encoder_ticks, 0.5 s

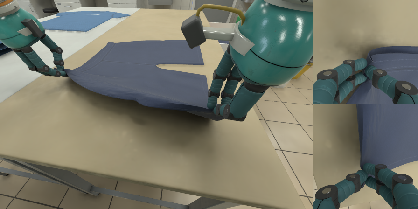R joints 114 47 -117 130 75 -54 120, 336 -110 281, 17 -2 -99, 97 -19 17, 0, tips 0 -6 146, 12 4 147, -12 5 147. L joints 90 68 -103 96 -92 50 40, 514 291 248, 21 -4 -98, 96 -16 21, 0, tips 0 8 146, 12 -6 148, -12 -5 148. Torso joints 486. Base. Head 0 46. Camera 189 0 436, 70 0 -72, 0 -100 0
3345,2578,719,3532,2904,1437,3408,0,0,-6,146,12,4,147,-12,5,147,3074,2817,875,3141,997,2620,2501,0,0,8,146,12,-6,148,-12,-5,148,486,0,0,2048,2049,2569

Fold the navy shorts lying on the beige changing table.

3398,2628,745,3535,3076,1447,3271,0,0,21,131,12,-17,136,-12,-14,136,3095,2867,876,3213,992,2643,2520,0,0,-20,130,12,15,136,-12,16,136,485,0,0,2048,2049,2569
